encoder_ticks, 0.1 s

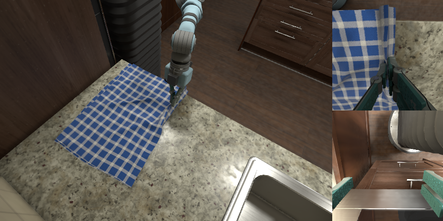R joints -16 13 125 13 -108 8, 223 -252 876, 0 0 -100, 0 100 0, 120. L joints 17 55 64 52 -79 -19, 377 575 951, 20 7 -98, -3 100 7, 2. Torso joints 471. Camera 747 768 1527, -46 -28 -85, -57 82 3
1867,2197,3470,2199,816,2137,120,2239,2676,2779,2640,1150,1827,2,471

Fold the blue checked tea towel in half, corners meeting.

1867,2197,3470,2198,816,2137,120,2251,2685,2770,2647,1141,1817,0,471
